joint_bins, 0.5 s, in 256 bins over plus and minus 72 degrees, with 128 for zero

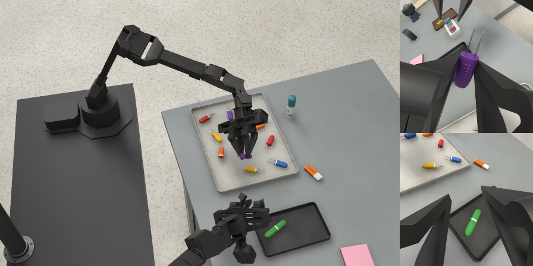R joints 42 13 101 45 9 100, 476 -73 162, 57 65 -50, 81 -37 45, 35. L joints 26 27 78 68 64 42, 478 78 176, -7 -89 -45, -71 35 -60, 17. Camera 262 -794 1433, 6 61 -79, 99 -16 -4

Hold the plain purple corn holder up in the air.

128 124 134 231 131 114 147 135 136 133 181 129 46 48
